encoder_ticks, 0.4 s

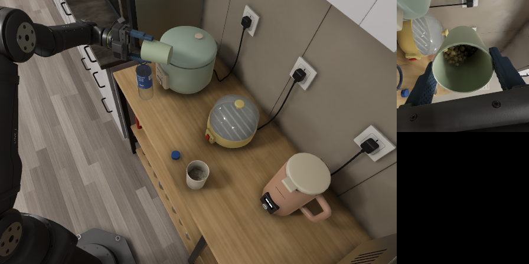R joints -8 58 64 -85 96 23, 677 -131 266, 1 -100 -3, 17 -3 99, 74. Camera 12 -412 891, 53 5 -84, 25 -96 10
1957,2705,2780,1086,3137,2306,74

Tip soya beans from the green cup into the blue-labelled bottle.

1957,2729,2753,1057,3156,2087,69
